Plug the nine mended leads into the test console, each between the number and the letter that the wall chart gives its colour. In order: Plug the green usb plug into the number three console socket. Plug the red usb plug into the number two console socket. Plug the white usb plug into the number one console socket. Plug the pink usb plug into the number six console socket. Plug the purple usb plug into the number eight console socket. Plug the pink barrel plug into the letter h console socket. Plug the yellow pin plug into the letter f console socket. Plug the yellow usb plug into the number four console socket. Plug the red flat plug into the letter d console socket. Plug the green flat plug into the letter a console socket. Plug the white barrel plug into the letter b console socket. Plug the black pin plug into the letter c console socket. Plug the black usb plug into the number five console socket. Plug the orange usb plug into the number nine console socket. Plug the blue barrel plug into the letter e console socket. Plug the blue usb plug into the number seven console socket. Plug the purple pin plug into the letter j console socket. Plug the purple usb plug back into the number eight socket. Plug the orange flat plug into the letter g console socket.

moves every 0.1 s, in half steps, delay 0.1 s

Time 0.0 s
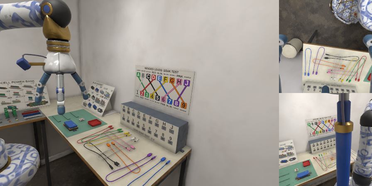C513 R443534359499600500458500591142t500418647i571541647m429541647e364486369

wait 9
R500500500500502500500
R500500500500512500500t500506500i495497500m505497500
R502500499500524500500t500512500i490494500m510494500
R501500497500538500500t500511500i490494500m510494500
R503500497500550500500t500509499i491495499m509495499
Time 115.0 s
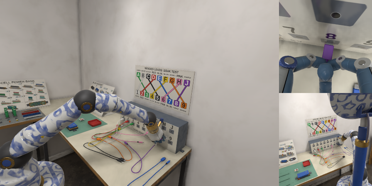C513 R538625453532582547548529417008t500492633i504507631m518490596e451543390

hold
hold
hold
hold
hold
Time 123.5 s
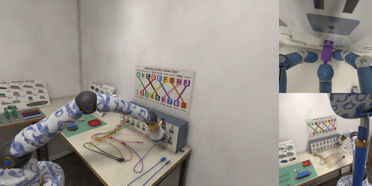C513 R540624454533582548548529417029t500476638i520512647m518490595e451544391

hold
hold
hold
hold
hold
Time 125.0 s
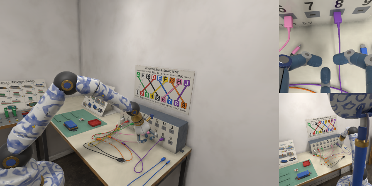C513 R516615448537589526513523403017t500485632i517510633m487508632e425525400

R438476557486560520500t500499500i497498500m499500500
R444480561489562521500t500500499i496498500m502499499
R448486562491560521500t500502499i493496498m504498498
R463496556492548518500t500499501i499499501m498501501
R479504546495536515500t500498502i500500502m496502502
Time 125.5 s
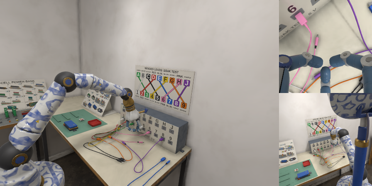C513 R501610462527596499458511410008t500488630i512507630m491505630e420532418

R492510535499522509500
R498512524500512504500
R500508511
hold
R500498500
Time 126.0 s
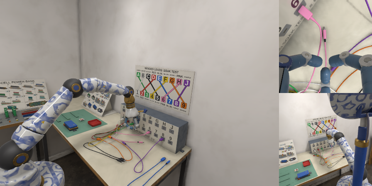C513 R499612468521598493444506417014t500485632i513508633m487507632e423538423

hold
hold
hold
Rm507496501
Rm510494496
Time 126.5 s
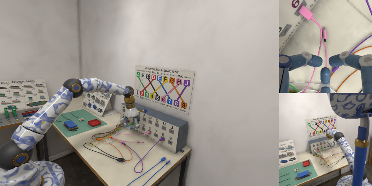C513 R499612468521598494444507417014t500485632i513508633m487507632e423538423

Rm512493490
Rm512493489
Rm511494488
Rm510494488
Rm509495487
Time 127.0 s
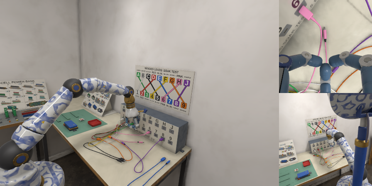C513 R499612468521598494444507417007t500485633i513508633m504498620e423538423

Rm508495487
Rm507496486
Rm506497487
Rm506497489
Rm504498493
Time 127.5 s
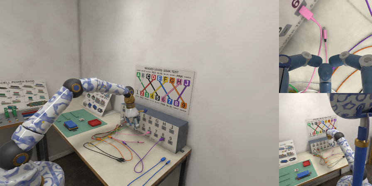C513 R499612468521598494444507417015t500485633i513508633m515491600e423538423

hold
hold
hold
hold
hold
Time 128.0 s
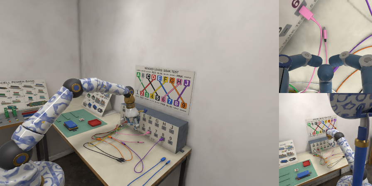C513 R499612468521598494444507417018t500485633i513508633m518490595e423538423

hold
hold
hold
hold
hold
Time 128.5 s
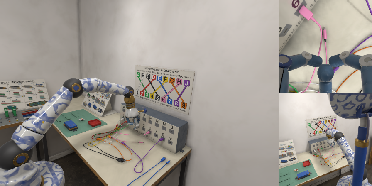C513 R499612468521598494444507417018t500485633i513508633m518490595e423538423

hold
hold
hold
hold
hold
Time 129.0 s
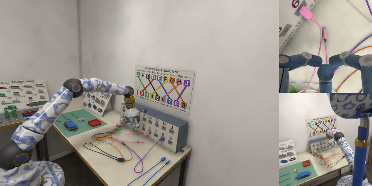C513 R499612468521598494444507417018t500485633i513508633m518490595e423538423

hold
hold
hold
hold
hold
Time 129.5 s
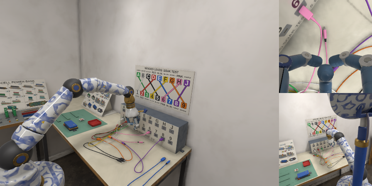C513 R499612468521598494444507417018t500485633i513508633m518490595e423538423

hold
hold
hold
hold
hold
